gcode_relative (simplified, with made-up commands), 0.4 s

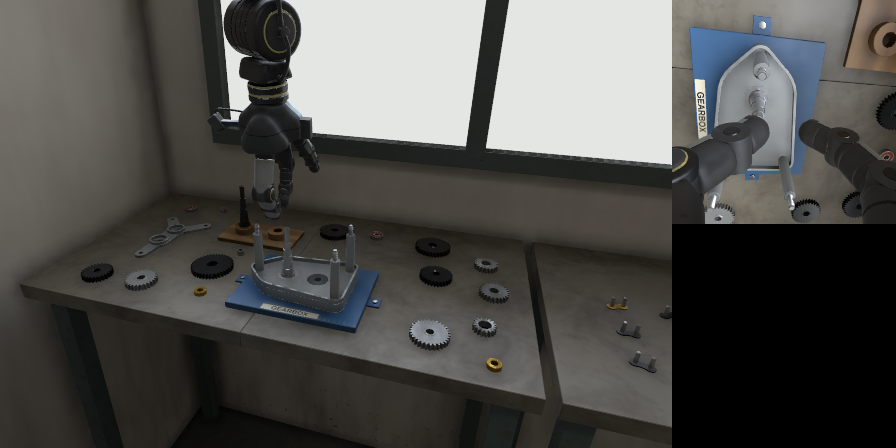R 524 320 162, 9 8 -99, 78 61 12, 22, tips 0 -24 176, 30 124 157, 0 22 178, -30 124 157. Camera 147 -300 463, 57 70 -43, 78 -63 1

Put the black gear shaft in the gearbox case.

G91 G1 X18.2 Y90.4 Z2.8 A-0.3 B0.2 C10.8 S22.4
